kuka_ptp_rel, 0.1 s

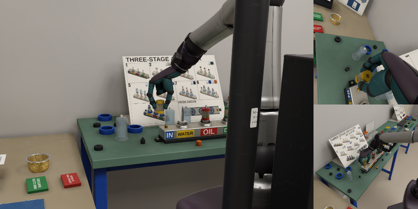R joints 14 10 7 100 35 50 -69, 519 34 137, 0 0 -100, 74 67 0, 20, tips 15 29 124, 24 64 125, 6 64 125, -10 42 56, -22 42 51. Torso joints 585. Base. Camera -508 519 409, 88 -41 -23, -41 -91 2

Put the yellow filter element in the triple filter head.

PTP_REL {A1 1.91, A2 1.12, A3 -0.94, A4 -2.33, A5 0.41, A6 2.72, A7 -2.04}
GRIP(5.0)
